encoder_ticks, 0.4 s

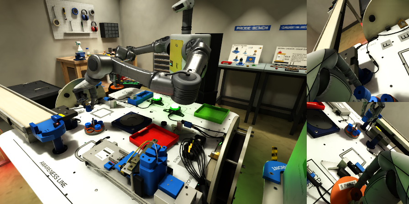R joints 61 54 -63 134 55 -65 40, 529 -52 118, 0 0 -100, 59 81 0, 12, tips 15 31 134, 17 70 135, 7 48 68, -11 47 60. L joints 46 64 -37 107 70 -65 14, 684 306 131, 0 0 -100, -84 54 0, 12, tips 15 -31 134, 16 -70 135, 7 -49 68, -12 -47 60. Torso joints 712. Base. Camera 563 1048 450, -24 -88 -40, -97 26 0
2737,2658,1326,3569,2670,1310,2504,12,15,31,134,17,70,135,7,48,68,-11,47,60,2570,2771,1628,3267,2842,1304,2203,12,15,-31,134,16,-70,135,7,-49,68,-12,-47,60,712,0,0,2048

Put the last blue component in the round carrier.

2738,2658,1327,3569,2671,1309,2504,0,16,41,132,18,59,132,7,48,68,-11,47,60,2526,2775,1614,3203,2871,1374,2096,0,16,-42,131,18,-59,132,6,-49,68,-12,-47,60,711,0,0,2048
